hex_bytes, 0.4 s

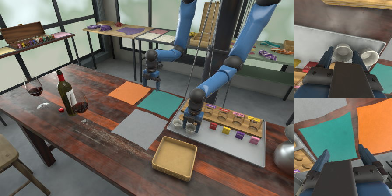R 22 598 953, 0 100 0, -80 0 60, 94. L 241 690 656, 0 100 0, -86 0 51, 63. Base. Camera 724, -1 59 81, 100 1 0

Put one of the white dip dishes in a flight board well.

8008008008008008000007FD8018048008008006C5800800800
